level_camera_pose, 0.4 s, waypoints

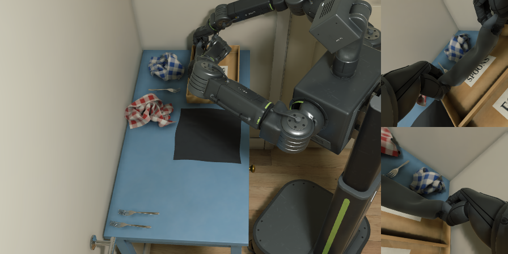R -52 1277 1389, 1 100 -1, -93 1 38, 0, tips 13 38 102, 17 52 105, 3 50 104, -11 46 103, -23 48 91. L -67 1276 1219, 2 100 -1, 96 -3 -29, 0, tips 15 -38 102, 18 -51 105, 3 -49 105, -11 -45 102, -23 -46 92. Base. Camera 2154, -6 79 60, 100 8 0
R487819597501600499407501538000t500500500i500500500m500500500r500500500l500500500 L483819555502600499596497471000t500500500i500500500m500500500r500500500l500500500 B500500500

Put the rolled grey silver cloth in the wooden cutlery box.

R487827598500600500408500539000t502512494i500489496m500496498 L483826556502600500596498471000t500488495i499511496m500505498
